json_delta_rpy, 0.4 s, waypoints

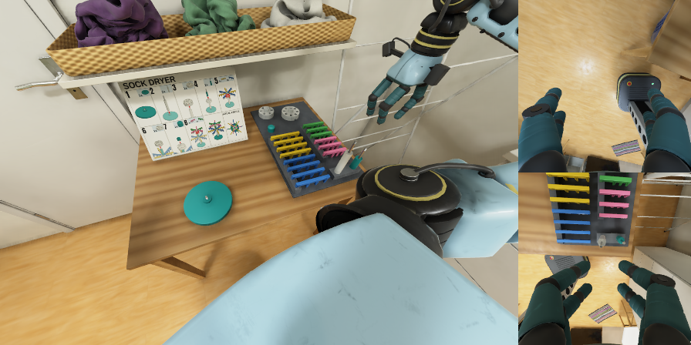R 212 -529 307, -1 0 -100, -29 -96 0, 37, tips 19 -27 131, 19 27 131, -19 27 131, -19 -27 131. L 353 378 237, 0 0 -100, 0 -100 0, 112, tips 19 66 131, 19 -66 131, -19 -66 131, -19 66 131. Base. Head -38 54. Camera 109 -45 570, 46 -36 -81, -62 -79 0

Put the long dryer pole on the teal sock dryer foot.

{"right": {"position": {"x": 9.4, "y": -11.3, "z": -85.3}, "rotation": {"roll": -0.1, "pitch": -0.2, "yaw": 50.2}, "thumb": {"thumb_x": 0.0, "thumb_y": -0.2, "thumb_z": 0.0}, "ring": {"ring_x": 0.0, "ring_y": -0.1, "ring_z": 0.0}}, "base": {"forward": -0.1, "left": -0.2, "turn_left": 0.0}, "head": {"pan": 0.5, "tilt": -0.1}}
